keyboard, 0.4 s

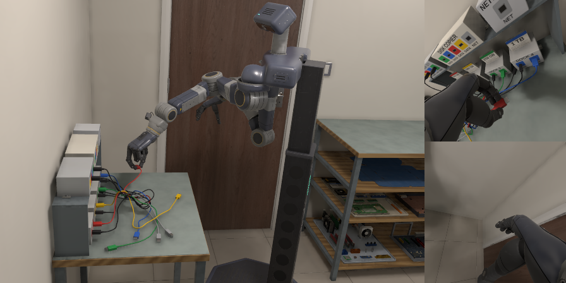R 34 701 2130, 0 100 0, -95 0 30, 96, tips 15 -12 123, 21 106 124, 4 106 125, -13 107 122, -28 104 102. L -239 714 1544, 3 100 -7, 84 1 54, 12, tips 15 -34 124, 23 -61 125, 6 -60 125, -10 -43 56, -22 -42 51. Base. Camera 834, 3 36 93, 100 -8 0

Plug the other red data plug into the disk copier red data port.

L> d5 r34 s21 i1 q16 j1 x11
